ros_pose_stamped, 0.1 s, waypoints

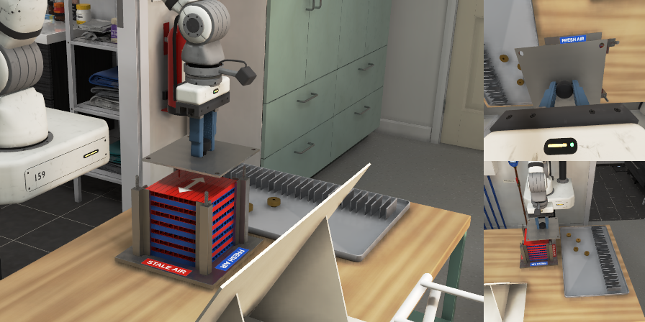R 516 15 197, 0 0 -100, 4 -100 0, 31. Base. Camera 1181 -1059 643, -45 82 -35, 87 49 3
pose: {position: {x: 0.5159, y: 0.0152, z: 0.1966}, orientation: {x: 1.000, y: 0.018, z: 0.000, w: 0.001}}
gripper: {position: 0.0310}
base: {forward: 0.0000, left: 0.0000, turn_left: 0.000}

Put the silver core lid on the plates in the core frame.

pose: {position: {x: 0.5178, y: -0.0184, z: 0.1887}, orientation: {x: 1.000, y: 0.019, z: -0.003, w: 0.001}}
gripper: {position: 0.0009}
base: {forward: -0.0006, left: 0.0000, turn_left: 0.000}
